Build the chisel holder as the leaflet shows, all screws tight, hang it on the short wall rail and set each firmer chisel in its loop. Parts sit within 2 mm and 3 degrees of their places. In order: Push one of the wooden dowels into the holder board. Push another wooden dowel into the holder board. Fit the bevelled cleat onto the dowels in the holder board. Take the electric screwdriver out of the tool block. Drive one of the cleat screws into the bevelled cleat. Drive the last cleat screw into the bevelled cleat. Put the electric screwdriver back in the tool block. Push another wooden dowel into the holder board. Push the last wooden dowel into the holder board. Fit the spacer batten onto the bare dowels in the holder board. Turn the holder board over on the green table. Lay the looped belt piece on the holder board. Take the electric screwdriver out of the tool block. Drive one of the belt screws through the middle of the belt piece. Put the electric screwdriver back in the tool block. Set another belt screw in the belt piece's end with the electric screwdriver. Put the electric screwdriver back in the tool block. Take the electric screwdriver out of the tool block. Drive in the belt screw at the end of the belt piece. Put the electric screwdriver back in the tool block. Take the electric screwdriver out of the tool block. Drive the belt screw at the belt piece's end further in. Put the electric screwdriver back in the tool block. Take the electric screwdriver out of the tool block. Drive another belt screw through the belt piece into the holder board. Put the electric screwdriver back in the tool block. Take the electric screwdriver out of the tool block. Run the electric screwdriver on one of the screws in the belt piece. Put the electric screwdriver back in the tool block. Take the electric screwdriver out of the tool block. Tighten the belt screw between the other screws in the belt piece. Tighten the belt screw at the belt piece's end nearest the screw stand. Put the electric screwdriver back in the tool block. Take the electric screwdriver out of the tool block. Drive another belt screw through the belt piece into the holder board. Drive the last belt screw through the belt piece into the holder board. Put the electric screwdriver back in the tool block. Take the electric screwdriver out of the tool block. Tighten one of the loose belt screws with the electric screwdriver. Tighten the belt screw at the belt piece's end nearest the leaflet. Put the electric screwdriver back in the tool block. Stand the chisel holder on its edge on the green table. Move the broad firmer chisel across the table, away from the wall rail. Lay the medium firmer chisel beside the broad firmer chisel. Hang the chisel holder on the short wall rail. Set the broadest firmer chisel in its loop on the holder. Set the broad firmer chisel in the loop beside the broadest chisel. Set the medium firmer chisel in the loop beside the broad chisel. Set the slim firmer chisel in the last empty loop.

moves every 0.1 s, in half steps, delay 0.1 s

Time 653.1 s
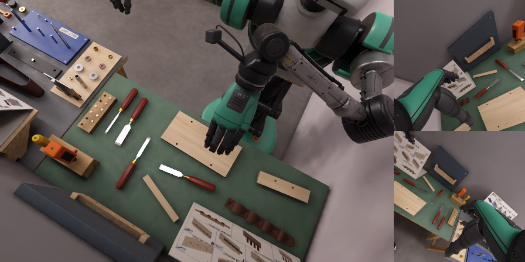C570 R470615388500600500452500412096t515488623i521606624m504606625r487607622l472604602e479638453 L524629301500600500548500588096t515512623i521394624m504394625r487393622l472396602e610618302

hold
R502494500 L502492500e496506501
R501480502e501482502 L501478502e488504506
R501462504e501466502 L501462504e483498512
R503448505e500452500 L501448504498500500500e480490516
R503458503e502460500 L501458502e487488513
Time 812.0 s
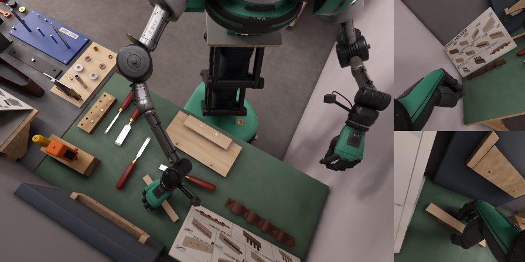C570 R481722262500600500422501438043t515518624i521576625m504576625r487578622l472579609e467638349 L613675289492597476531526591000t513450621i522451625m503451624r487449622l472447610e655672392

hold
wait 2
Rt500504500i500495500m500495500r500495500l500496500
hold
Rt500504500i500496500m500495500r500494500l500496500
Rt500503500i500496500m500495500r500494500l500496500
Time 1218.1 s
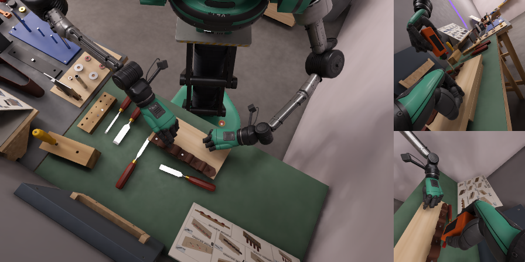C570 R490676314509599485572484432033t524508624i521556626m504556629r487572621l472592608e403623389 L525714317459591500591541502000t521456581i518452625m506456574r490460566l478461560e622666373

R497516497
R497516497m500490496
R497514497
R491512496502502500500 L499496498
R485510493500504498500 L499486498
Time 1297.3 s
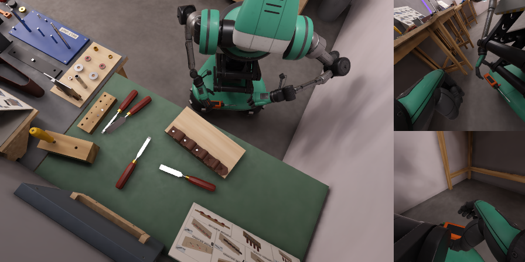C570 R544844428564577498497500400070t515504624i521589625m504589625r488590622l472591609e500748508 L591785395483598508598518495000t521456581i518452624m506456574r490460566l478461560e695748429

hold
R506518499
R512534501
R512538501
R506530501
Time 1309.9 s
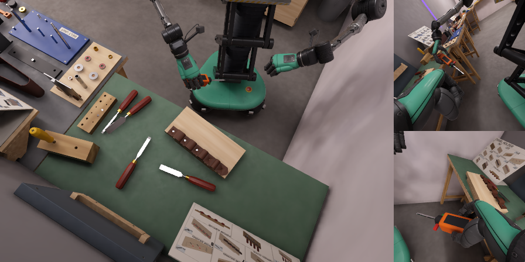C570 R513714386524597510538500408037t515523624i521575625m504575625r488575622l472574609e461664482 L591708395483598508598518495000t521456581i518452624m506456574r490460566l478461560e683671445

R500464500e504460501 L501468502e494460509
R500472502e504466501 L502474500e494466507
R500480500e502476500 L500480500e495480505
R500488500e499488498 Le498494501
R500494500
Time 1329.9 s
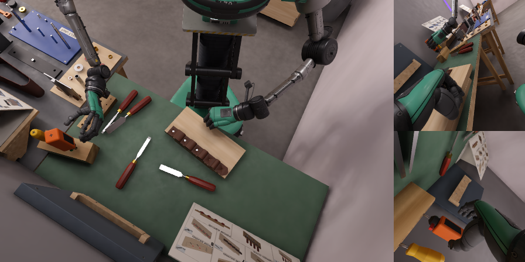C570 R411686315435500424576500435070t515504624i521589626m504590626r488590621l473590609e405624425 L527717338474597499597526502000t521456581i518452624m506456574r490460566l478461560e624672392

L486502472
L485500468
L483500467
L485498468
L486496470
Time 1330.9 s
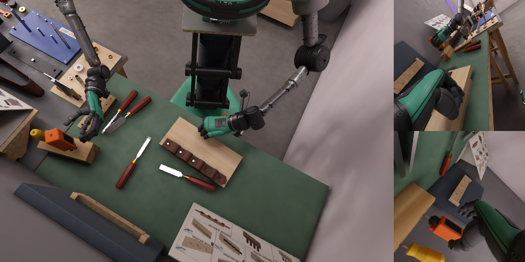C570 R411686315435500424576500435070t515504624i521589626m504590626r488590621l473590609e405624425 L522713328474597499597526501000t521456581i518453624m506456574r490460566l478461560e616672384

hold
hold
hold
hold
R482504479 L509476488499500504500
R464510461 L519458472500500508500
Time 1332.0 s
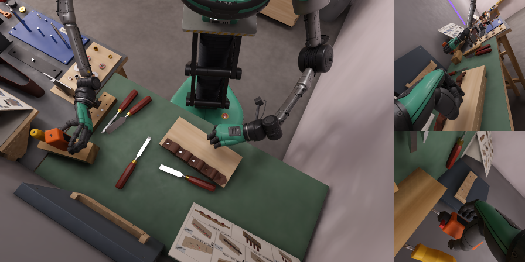C570 R401688305434499425575500434070t515504624i521589626m504590626r488590621l473590609e407633422 L530702314462593500593538501000t521456581i518452624m506456574r490460566l478461560e617669380

R476500472e506516483 L547484423497500520500
R481500477e506512485 L528488451499500512500
R484502482 L510496482
R487498485
R489498487
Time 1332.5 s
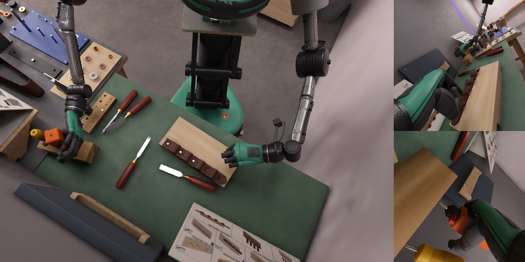C570 R395689297434499425575500434070t515504624i521589626m504590626r488590621l473590609e408637418 L538699299450586500586550501000t521456581i518452624m506456574r490460566l478461560e612666374

hold
hold
R498500500
R498500500500500498500
hold
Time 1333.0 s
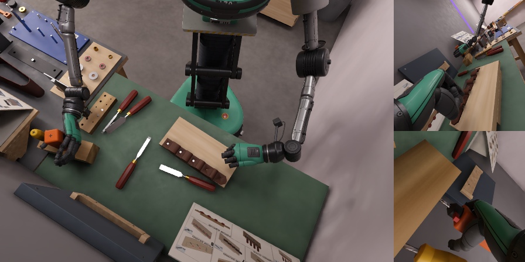C570 R394688296434499425575500434070t515504624i521589626m504590626r488590621l473591609e409638417 L538699299450587499587550501000t521456581i518452624m506456574r490460566l478461560e612666374

Rl499502499
hold
hold
Ri500486500m500486500r500485500l495502500
Ri502488501m499490502r498488502l495501500
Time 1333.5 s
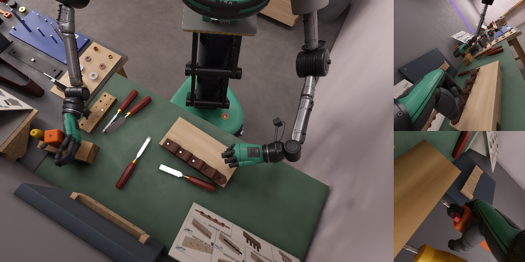C570 R394689296434500425575500434070t515504624i521589626m504589626r488590621l473590609e409638417 L538699299450587499587550501000t521456581i518452624m506456574r490460566l478461560e612666374

Ri502482498m500483496r498483498
R500498502i502482497m500483495r499483496
Ri500483496m501483494r501483496l498500500
Ri499484494m501485493r502484494l497500500
Ri498484493m501485492r502485493
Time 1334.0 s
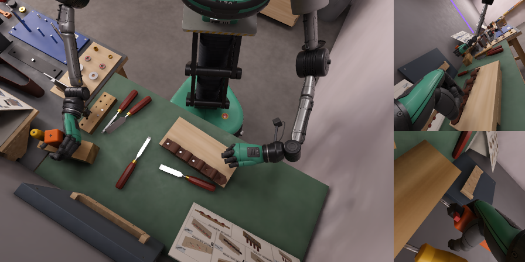C570 R394689296434500425575500434042t515504624i523560622m504562620r487561618l468592609e409638417 L538699299450587499587550501000t521456581i518452624m506456574r490460566l478461560e612666374

Ri498485492m500486491r502486492l497501500
Ri498486491m500487490r502487491
Ri498487490m501488489r502488490l498501499
Ri498488489m500489488r502489489
Ri498489489m500490488r501490489
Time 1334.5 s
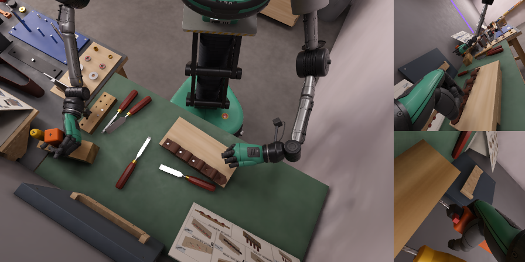C570 R394689296434500425575500434020t515503624i520538609m505539604r490539603l465591609e409638417 L538699299450587499587550501000t521456581i518452624m506456574r490460566l478461560e612666374

Ri500491489m500496491r501495492l506503499
Ri500495492m500492487r501491488l503499500
Ri500496492m501493487r501492488l499483504
Ri499496492m501493487r501492488l498483504
Ri499495491m501493487r501492487l501484502
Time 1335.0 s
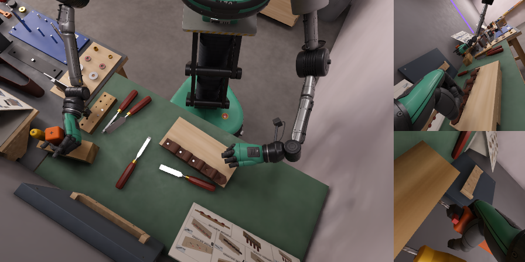C570 R394689296434501425575500434013t516504624i519531598m505532594r491532595l466581612e409638417 L538699299450587499587550501000t521456581i518452624m506456574r490460566l478461560e612666374

Ri498495490m500494486r501493487l505485500
Ri498495490m500494487r501493487l505485500
Rt499501500i498495489m499495486r501493487l506485498
Rr501493487l506486497
Rt497501500m499495486l506489498
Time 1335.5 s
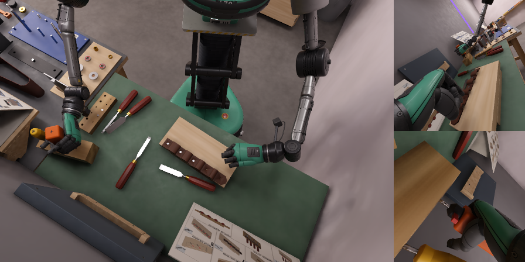C570 R393689296434500425575502434011t518504624i518530593m505529589r491529591l470561612e409638417 L538699299450587499587550501000t521456581i518452624m506456574r490460566l478461560e612666374

Rr501494487l503495499
hold
hold
hold
hold
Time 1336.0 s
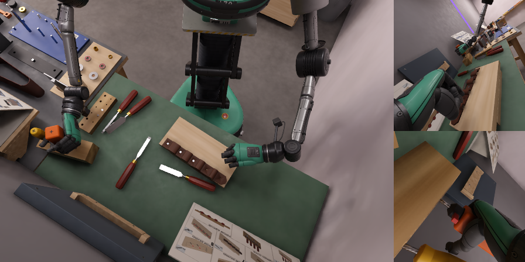C570 R393689296434500425575502434018t519496623i518530592m505528588r491529590l470557611e409637417 L538699299450587499587550501000t521456581i518452624m506456574r490460566l478461560e612666374

R500498500
hold
hold
hold
hold
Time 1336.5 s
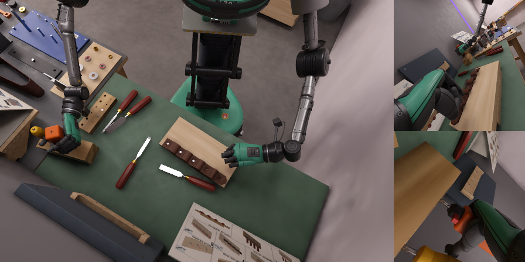C570 R393689296434500424575502434021t519493622i518530592m505528588r491529590l470557611e409638417 L538699299450587499587550501000t521456581i518452624m506456574r490460566l478461560e612666374

hold
hold
hold
hold
hold
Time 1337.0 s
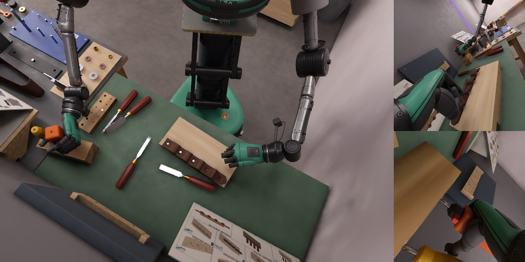C570 R393689296434500424576502434021t519494622i518530592m505528588r491529590l470557611e409638417 L538699299450587499587550501000t521456581i518452624m506456574r490460566l478461560e612666374

hold
hold
hold
hold
hold
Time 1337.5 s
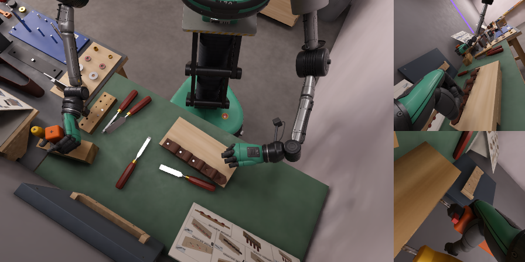C570 R393689296434500424576502435018t520496623i518530592m505528588r491529590l470557611e409638417 L538699299450587499587550501000t521456581i518452624m506456574r490460566l478461560e612666374

hold
R500502500
R500506500
R500510500
R501512502
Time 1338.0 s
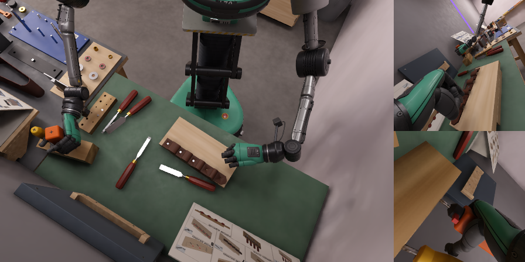C570 R393689296434500425575502434019t519495623i518530592m505528588r491529590l470558611e409638417 L538699299450587499587550501000t521456581i518452624m506456574r490460566l478461560e612666374

R501512502
hold
hold
hold
hold
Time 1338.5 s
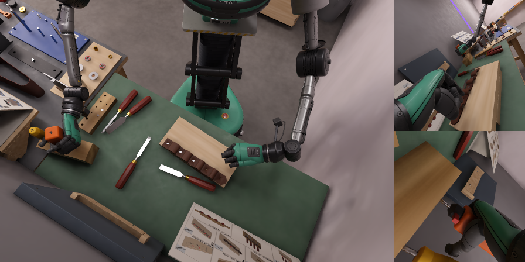C570 R393689295434501425575502434020t518494622i518530592m505528588r491528589l470558611e409638417 L539699299450587499587550501000t521456581i518452624m506456574r490460566l478461560e612666374

hold
R501512502
R501514502
R503518503
R503520503
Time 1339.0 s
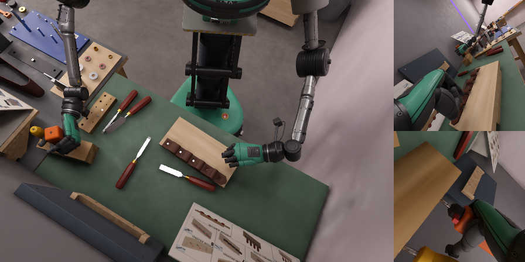C570 R393689295434501425575502434020t517493622i518530592m505528588r491528589l470558611e409638417 L539699299450587499587550501000t521456581i518452624m506456574r490460566l478461560e612666374

R503522503
hold
hold
R503512505
R503506505
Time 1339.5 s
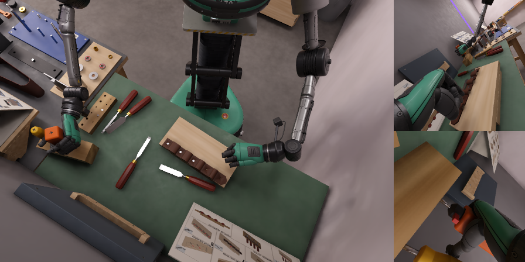C570 R393689295434501425575503434021t516493622i518530592m504528588r491528589l470558611e409638417 L539699299450586499586550501000t521456581i518452624m506456574r490460566l478461560e612666374

R503500503
R503496503
R501496502
hold
R502496500
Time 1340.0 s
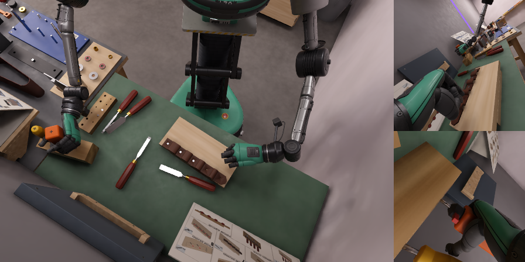C570 R393689296435500424576502435020t517494622i518530592m505528587r491528588l471558611e409638417 L538699299450587499587550501000t521456581i518452624m506456574r490460566l478461560e612666374

hold
hold
hold
hold
R500480500
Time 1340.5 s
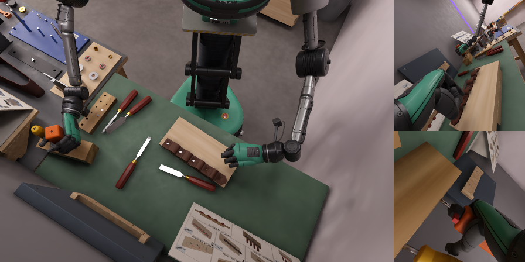C570 R393689296435500424576502435018t518496623i518530592m505528587r491528588l471558611e409638418 L538699299450587499587550501000t521456581i518452624m506456574r490460566l478461560e612666374

R500462500
R500450500
R500452502
R499446504
R499442504
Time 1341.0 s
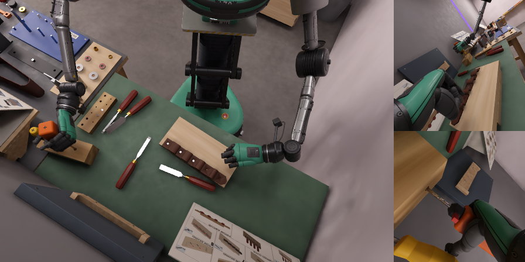C570 R393680296434499424576501434019t519495623i518530591m505527587r491527588l471556611e407633419 L538699299450587499587550501000t521456581i518452624m506456574r490460566l478461560e612666374

R497438503
R498442501
R498462501
hold
hold
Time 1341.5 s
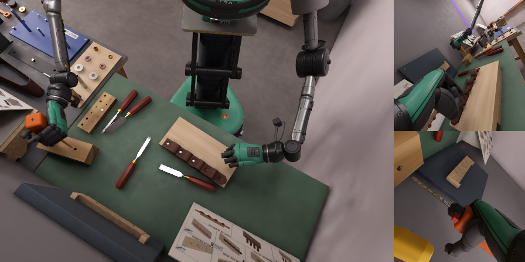C570 R392667296434500425575500434019t519495622i518530591m505528587r491527588l471556611e405624422 L538699299450587499587550501000t521456581i518452624m506456574r490460566l478461560e612666374

R500498500
hold
hold
hold
R547498501
R593500499
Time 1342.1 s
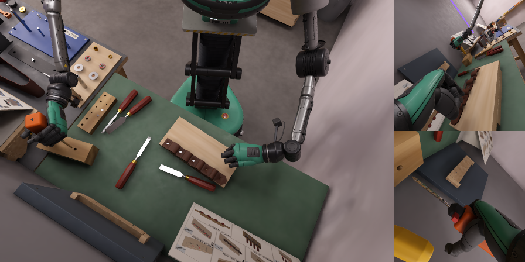C570 R393667296434499425575500434019t519495622i518530591m505528587r491527588l471556611e405624422 L538699299450587499587550501000t521456581i518452624m506456574r490460566l478461560e612666374

R615502498502500500500
R613502499
R611504499504500501500
R611506499
R611504499
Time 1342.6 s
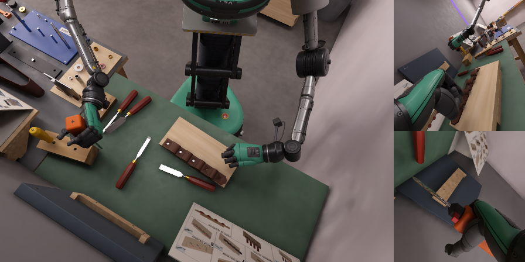C570 R422668296434500425575501434020t519494622i518530591m505527587r491527588l472556611e406629420 L538699299450587499587550501000t521456581i518452624m506456574r490460566l478461560e612666374

R615502502
R615502502501500502500e523552464
R613504501
R611506499
R611504499502498500500
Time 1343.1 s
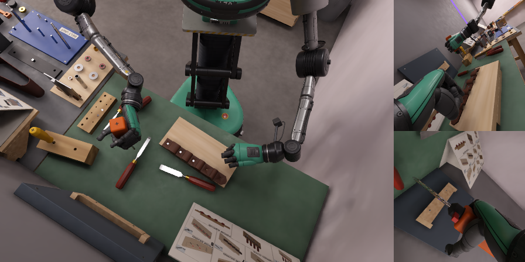C570 R451670295434499425575503434020t518494622i518530591m505527587r491527588l472556611e412644412 L538699299450587499587550501000t521456581i518452624m506456574r490460566l478461560e612666374

R611502499
R611502499
R611504499502500500500e565554451
R609506500e567546452
R586520499
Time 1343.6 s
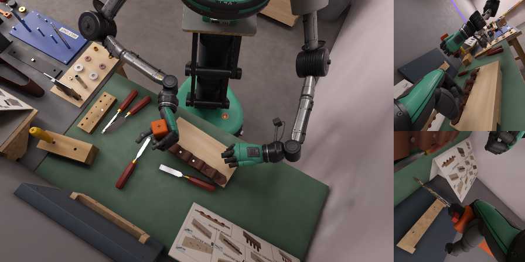C570 R480671295434499425575504434019t518494622i518530591m505527587r491527587l472556611e426660400 L538699299450587499587550501000t521456581i518452624m506456574r490460566l478461560e612666374

R556532499
R525526500
R508510502
hold
hold
